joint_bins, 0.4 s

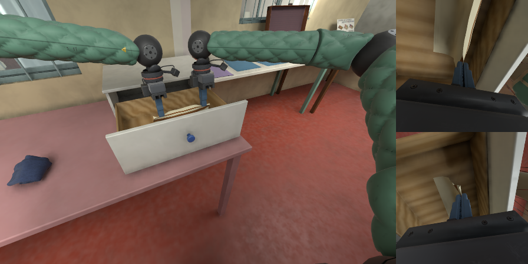R joints 105 40 -97 109 108 -94 -38, 698 -118 167, -14 -4 -99, -95 -27 15, 2. L joints 115 35 -109 114 -64 79 -2, 648 54 166, -14 -4 -99, -95 -27 15, 1. Torso joints 506. Base. Camera 147 -13 494, 75 -11 -66, -15 -99 0

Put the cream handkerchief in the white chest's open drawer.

125 133 123 139 126 133 133 0 123 128 126 137 124 121 136 0 128 128 128 128
